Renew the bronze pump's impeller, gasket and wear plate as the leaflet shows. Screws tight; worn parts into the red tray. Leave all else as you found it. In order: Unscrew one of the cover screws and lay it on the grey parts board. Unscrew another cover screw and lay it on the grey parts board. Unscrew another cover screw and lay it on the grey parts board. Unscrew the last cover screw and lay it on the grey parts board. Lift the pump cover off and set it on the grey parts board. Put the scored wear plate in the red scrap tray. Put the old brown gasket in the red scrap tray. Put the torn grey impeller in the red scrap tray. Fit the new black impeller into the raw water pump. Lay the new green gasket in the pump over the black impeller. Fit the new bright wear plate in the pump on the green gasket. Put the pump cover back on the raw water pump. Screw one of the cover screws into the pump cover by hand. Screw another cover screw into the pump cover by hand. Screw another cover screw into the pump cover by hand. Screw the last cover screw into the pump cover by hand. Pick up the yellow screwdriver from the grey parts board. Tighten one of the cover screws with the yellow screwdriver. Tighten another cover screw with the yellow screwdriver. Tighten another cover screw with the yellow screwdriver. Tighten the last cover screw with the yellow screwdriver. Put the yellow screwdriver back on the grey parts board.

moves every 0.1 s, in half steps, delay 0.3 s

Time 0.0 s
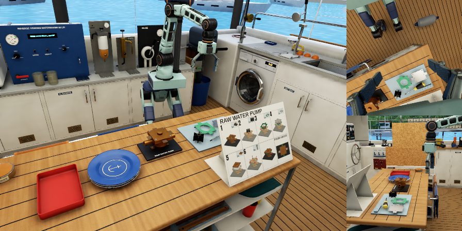C529 R552612594500600500596500529138e500531665

hold
B504498502
B513494507
B525488514
B537482521
B547478526
B553475528
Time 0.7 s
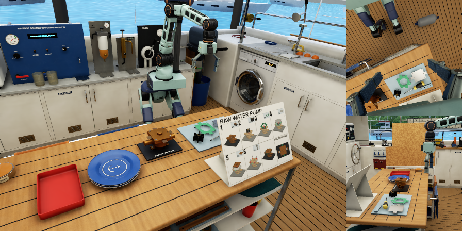C529 R553612590500600500595500531138e500531659

B556474530
B555475530
B550477528
B541481523
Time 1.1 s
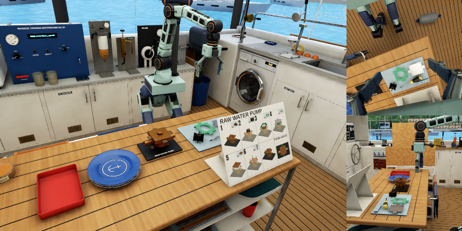C529 R558612572500600500592500539138e499531636

B532485518
B520491511
hold
hold
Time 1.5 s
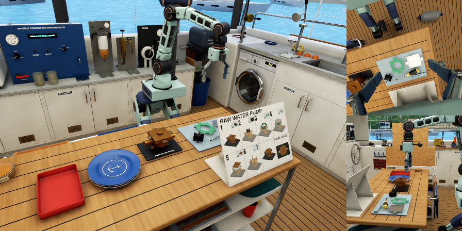C529 R563612557500600500589500545138e501531617

R498500498 B500500500
R492502476500496500500
R485506453500494500500
R475508431500490500500
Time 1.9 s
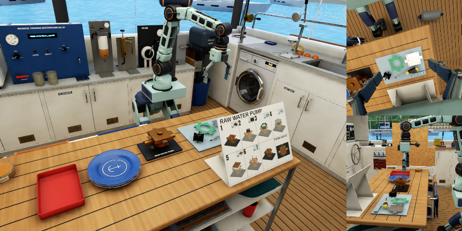C529 R564612555500600500589500546138e501531615

R470508414500486500500
R468510404500486500500
R468510404498486500500
R468510408498486500500
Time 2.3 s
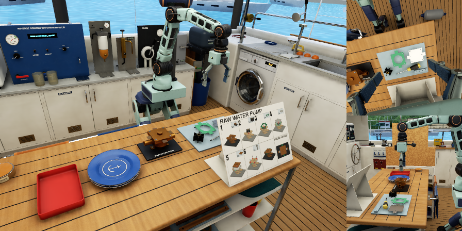C529 R560613541500600501585500553138e504533608

R468510406498486500500
R470510408498488500500
R470508414498488500500
R475508431498490500500
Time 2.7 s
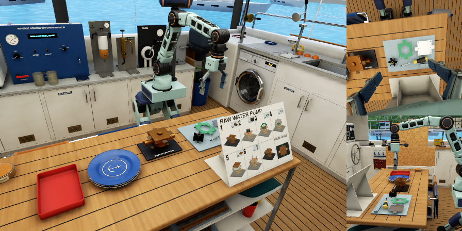C529 R553616521500600501579500562138e508538595

R483506453498494498500
R493502478
R497500492498498500500
hold
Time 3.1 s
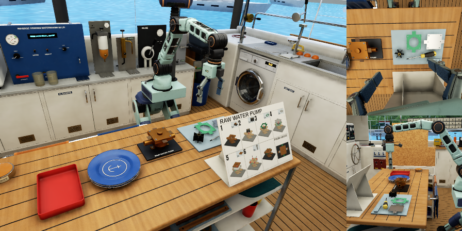C529 R548617506500600501574500567138e509544584

hold
R494482500500514500500
R486468499500530500460
R472484498500558500460
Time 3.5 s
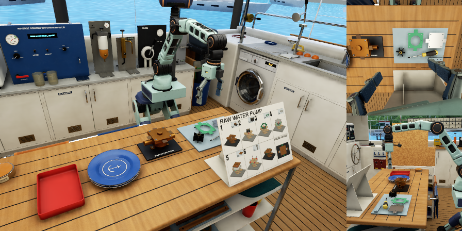C529 R547617505500600500573500568138e509545584

R462514496500582500460
R454530495500596500460
R450530495500602500460
R450530497500602500460
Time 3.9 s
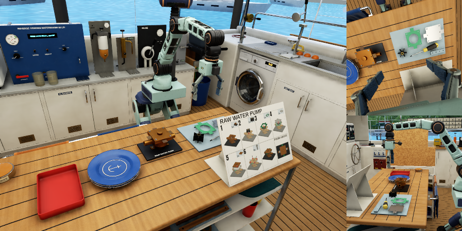C529 R542615504500600500594500533119e509543586

R452530497500602500460
R452530495500604500460
R450530495500604500460
R450530495500604500469
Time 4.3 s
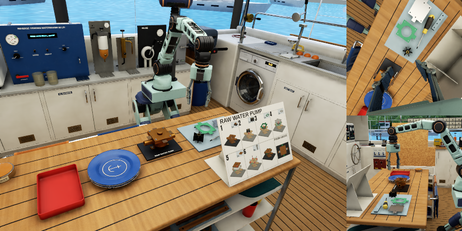C529 R531622503500600500590500457061e508542588

R452528495500602500500
R452530495500602500500
R450530495500604500500
R450530495500604500500
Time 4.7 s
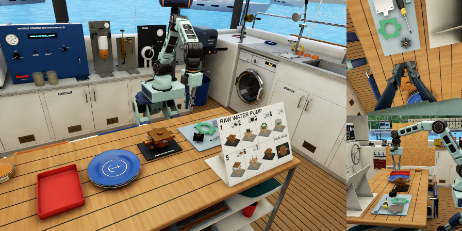C529 R520628502500600500534500406016e508542588

R450530495500604500500
R450530495500604500500
R452530495500602500500
R452530497500602502500
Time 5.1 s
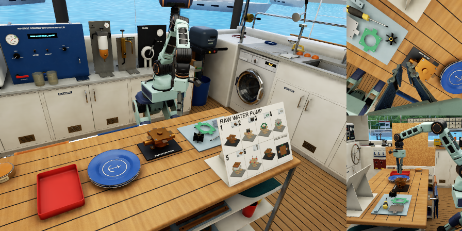C529 R509635501500600500458500409016e509543586

R452528495500602502500
R452528495500600500500
R456530495500590500500
R470536498500560500500
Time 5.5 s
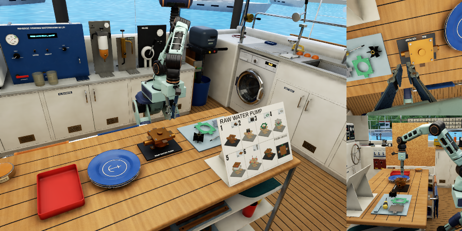C529 R499641500500600500407500464016e512546583

R486538499498532502500
R494526500
R500508500500502500500
R500500500500500500500
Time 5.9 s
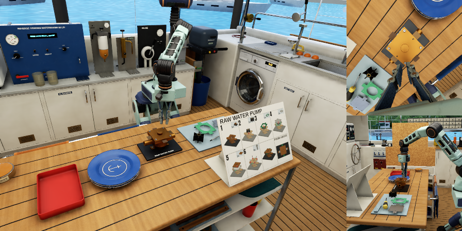C529 R492648500500600500401500511016e514549580

hold
hold
R500510500
R500520502
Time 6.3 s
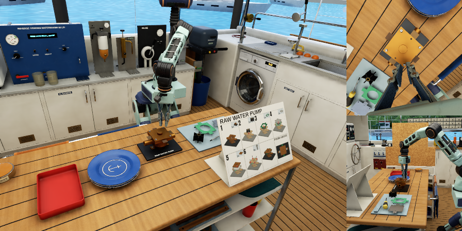C529 R492649500500600500401500512016e514549580

R500524502
R500522500
R500514500
hold
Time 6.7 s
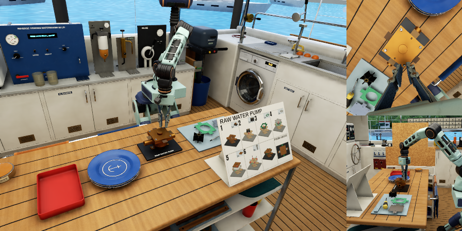C529 R492653500500600500401500512016e515550579

hold
R500506500502500500492
R500506500502500500492
R500506500500500500492
R500504500500500500490
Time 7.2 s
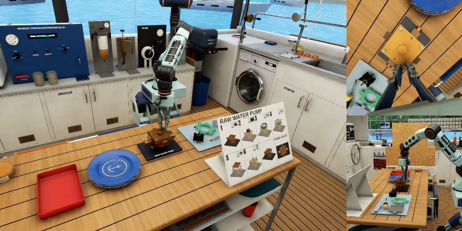C529 R492654500500600499401500512016e515551578

R500504500
hold
R500504500500474500500
R500504500500426500500
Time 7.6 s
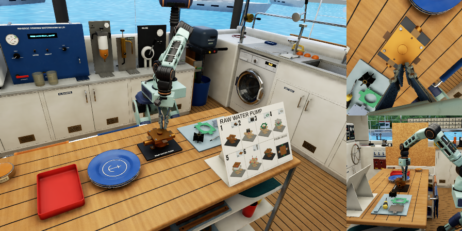C529 R492654500500600500401500512008e515551578

R500504500500392500500
R500504500500382500500
R500502500500378500500
R500502500500378500500
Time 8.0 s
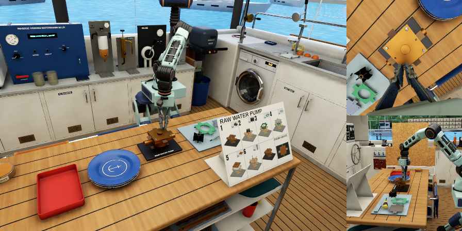C529 R492654500500600500403499478008e511549578

R500502500500380500500
R500502500500382500500
R502502500500380500500
R502502500500380500500
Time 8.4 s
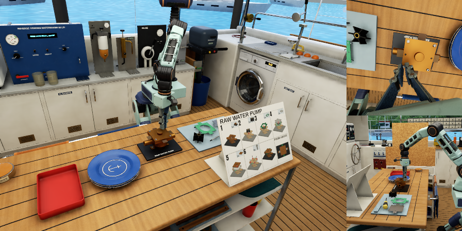C529 R492654500500600499456499410008e504547579

R502502500502382500500
R500502502502384500500
R500502502500382500500
R500502502500382500500
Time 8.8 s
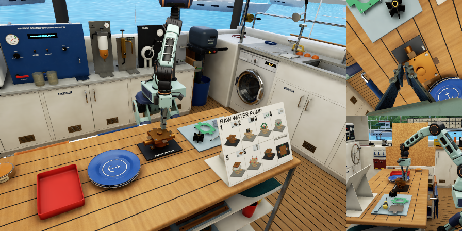C529 R492654500500600499543500410008e498545579

R500502502500382500500
R500502502502380500500
R500502502502382502500
R500502502500382502500
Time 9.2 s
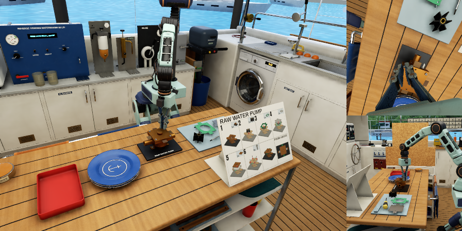C529 R492654500500600499597500476008e492544579

R500502502500380500500
R498502502500382500500
R498502502500380500500
R498502500500382502500
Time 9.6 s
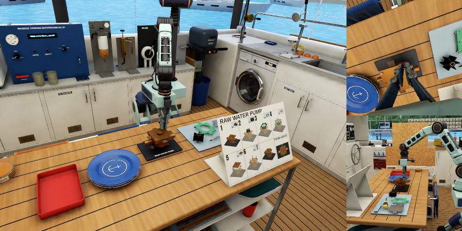C529 R492654500500600499580501560008e487544578

R498502500500382502500
R498502500500384502500
R498502500500380500500
R498502500500382500500
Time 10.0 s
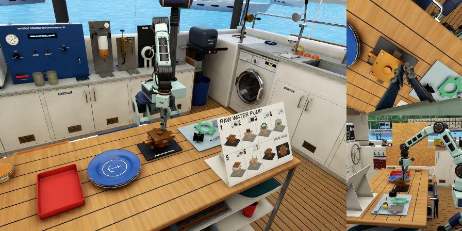C529 R492654500500600500503501600008e481545578

R498502500500382502500
R498502500500380502500
R498502500500398500500
R498502498500428500500
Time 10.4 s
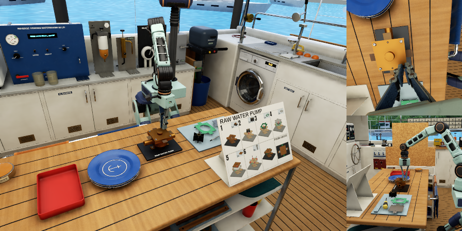C529 R492654500500600500425500566008e476546577

R498502498500446500500
R500502498500452500500
R500502500500454500500e470510494
R500502500500464500500e455516493
